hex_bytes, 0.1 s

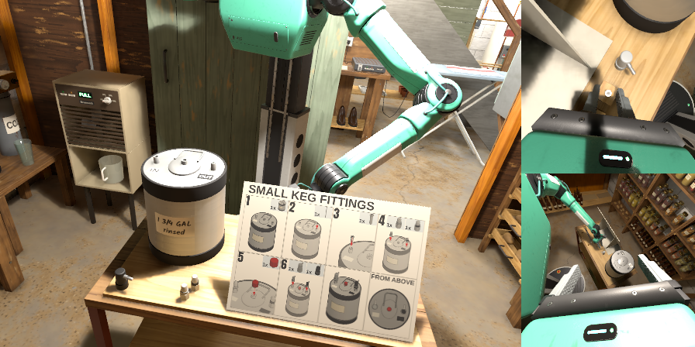R -164 -62 1096, 47 66 -59, -48 -37 -79, 110. L 121 628 754, -49 86 -10, -22 -1 98, 31. Base. Camera 687, 4 49 87, 100 -8 0

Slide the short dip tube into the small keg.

800800800800800800000802805802800800800FFF800800800
